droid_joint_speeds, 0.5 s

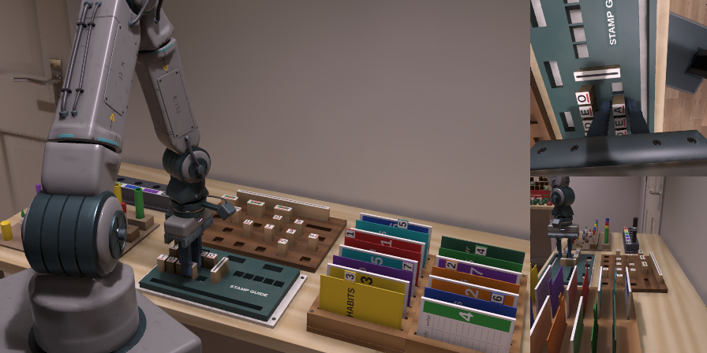R joints -41 34 -14 134 33 14 64, 369 168 848, 0 0 -100, -92 -39 0, 26. Torso joints 559. Base. Camera -272 -719 1532, 63 66 -41, 73 -69 1

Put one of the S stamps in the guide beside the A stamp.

[0.25, -0.02, 0.03, -0.28, -0.45, 0.26, -0.63, 0.72, 0.000, 0.000, 0.000, 0.000]
